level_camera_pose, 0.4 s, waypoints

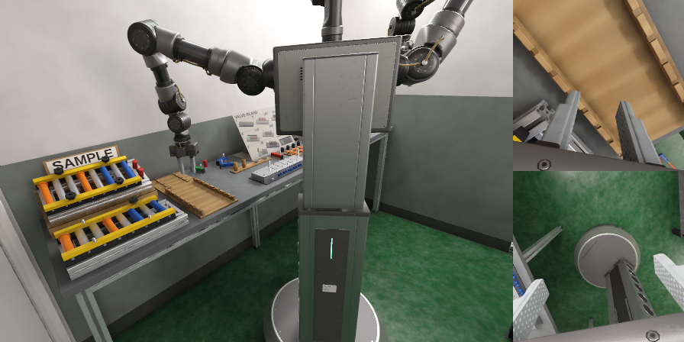R 562 102 1114, 0 100 0, 68 0 -74, 110. L -323 393 1023, 0 100 -1, 100 0 -8, 39. Base. Camera 525, -3 38 93, 100 7 0
R641526529500600500568500426110 L419598506500600499600500492039 B500500500

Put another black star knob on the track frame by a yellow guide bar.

R640526529 L449599535500600499596500527039
